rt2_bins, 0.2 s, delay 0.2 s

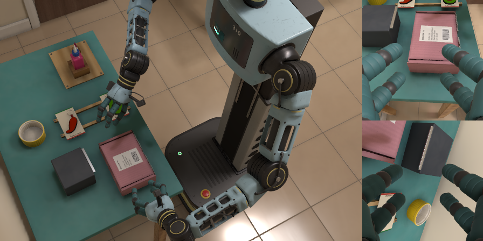R 499 -78 175, 67 32 -67, 60 29 74, 40, tips 19 -28 131, 19 28 131, -19 28 131, -19 -28 131. L 514 207 180, 4 -88 -48, -100 -1 -6, 40, tips 18 28 131, 19 -28 131, -19 -28 131, -19 29 131. Base. Camera 757 658 1574, -30 -39 -87, -86 51 7

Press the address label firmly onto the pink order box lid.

0 128 128 128 128 128 128 164 128 128 128 128 128 128 128 128 128 128 128 128 128 128 128 128 128 128 165 128 128 128 128 128 128 128 128 128 128 128 128 128 128 128
